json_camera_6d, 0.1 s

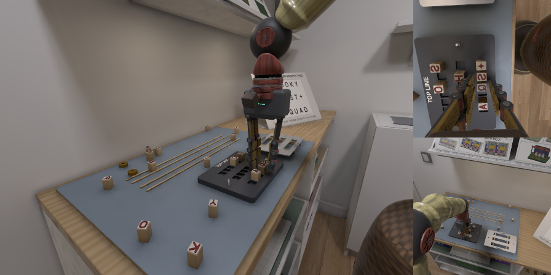R 140 64 477, 4 95 31, 80 16 -58, 28. Camera 261, -3 -95 -31
{"arm": {"position": [0.140, 0.064, 0.477], "rotation": [0.604, -0.266, 0.751, 0.796, 0.158, -0.585], "gripper": 0.028}}

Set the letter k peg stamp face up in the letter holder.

{"arm": {"position": [0.140, 0.059, 0.476], "rotation": [0.604, -0.266, 0.751, 0.796, 0.158, -0.585], "gripper": 0.028}}
